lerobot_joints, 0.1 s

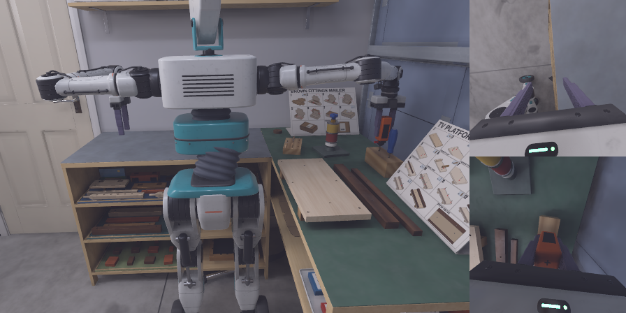R joints 70 109 -81 68 -80 83 -41, 182 -752 154, 0 0 -100, -1 -100 0, 42. L joints 102 97 -97 126 92 -94 -59, 302 420 173, 0 0 -100, 100 3 0, 81. Torso joints 390. Base. Camera -1040 -46 542, 93 -3 -36, -4 -100 -2
{"right_j1.pos": 69.5, "right_j2.pos": 109.4, "right_j3.pos": -81.1, "right_j4.pos": 68.1, "right_j5.pos": -79.9, "right_j6.pos": 83.0, "right_j7.pos": -40.8, "right_grip.pos": 33, "left_j1.pos": 101.7, "left_j2.pos": 97.0, "left_j3.pos": -97.3, "left_j4.pos": 126.4, "left_j5.pos": 91.6, "left_j6.pos": -94.4, "left_j7.pos": -58.8, "left_grip.pos": 63, "t1.pos": 389.9, "forward.pos": 0.0, "left.pos": 0.0, "turn_left.pos": 0.0}

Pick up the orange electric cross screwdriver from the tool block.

{"right_j1.pos": 68.7, "right_j2.pos": 110.1, "right_j3.pos": -75.6, "right_j4.pos": 68.1, "right_j5.pos": -81.3, "right_j6.pos": 87.5, "right_j7.pos": -40.6, "right_grip.pos": 25, "left_j1.pos": 101.7, "left_j2.pos": 97.0, "left_j3.pos": -97.3, "left_j4.pos": 126.4, "left_j5.pos": 91.6, "left_j6.pos": -94.4, "left_j7.pos": -58.9, "left_grip.pos": 63, "t1.pos": 390.0, "forward.pos": -0.3, "left.pos": 0.0, "turn_left.pos": 0.0}
